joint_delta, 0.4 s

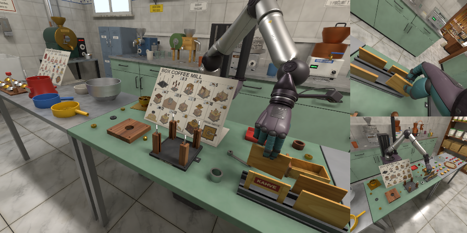R joints -57 46 -20 83 -28 31 73, 554 366 132, 0 1 -100, 99 -11 0, 2, tips 15 38 124, 23 55 125, 7 55 125, -10 40 59, -20 38 54. Torso joints 667. Base. Camera 1013 303 419, -78 -43 -45, -50 86 4

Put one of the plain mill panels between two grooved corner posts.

R474456421501549676637498t501509497i499496499m499495497r500500500l501500501 B500500500
